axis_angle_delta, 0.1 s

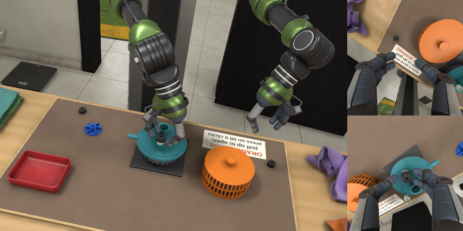R 538 -47 130, -7 -7 -100, -69 -72 10, 30, tips 0 -24 145, 12 24 146, -12 23 146. L 534 230 173, -3 12 -99, 26 -96 -12, 41, tips 0 29 146, 12 -28 147, -12 -28 147. Base. Camera 1149 -153 740, -74 16 -65, 10 99 12

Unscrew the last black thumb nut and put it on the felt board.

right position: -0.1 -0.1 0.0; rotation: -0.98 -0.21 -0.01 0.3; gripper: 2.9; thumb: 0.0 0.1 0.0; index: 0.0 -0.2 0.0; middle: 0.0 -0.1 0.0
left position: 0.0 0.0 0.0; gripper: 4.0; thumb: 0.0 0.0 0.0; middle: 0.0 0.0 0.0
base: 0.0 0.0 0.0
